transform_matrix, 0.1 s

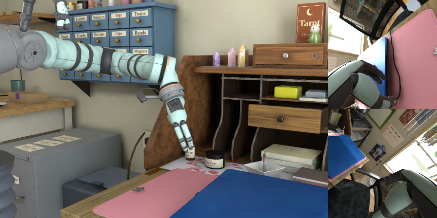R 401 55 1153, 0 0 -100, 100 0 0, 81, tips 13 -10 103, 18 89 104, 3 90 105. L 427 440 882, 13 32 -94, -69 71 14, 40, tips 13 -13 104, 18 -65 105, 3 -65 105. Camera 882 -305 1106, -56 81 -15, 82 57 -1
right matrix: -0.001 1.000 -0.003 0.401 1.000 0.001 -0.002 0.055 -0.002 -0.003 -1.000 1.153; gripper: 0.081; thumb: 0.013 -0.010 0.103; index: 0.018 0.089 0.104; middle: 0.003 0.090 0.105
left matrix: -0.712 -0.689 0.135 0.427 -0.627 0.710 0.321 0.440 -0.317 0.144 -0.937 0.882; gripper: 0.040; thumb: 0.013 -0.013 0.104; index: 0.018 -0.065 0.105; middle: 0.003 -0.065 0.105

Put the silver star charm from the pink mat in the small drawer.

right matrix: -0.001 1.000 -0.002 0.401 1.000 0.001 -0.001 0.055 -0.001 -0.002 -1.000 1.153
left matrix: -0.783 -0.615 0.089 0.402 -0.591 0.781 0.202 0.417 -0.194 0.106 -0.975 0.866
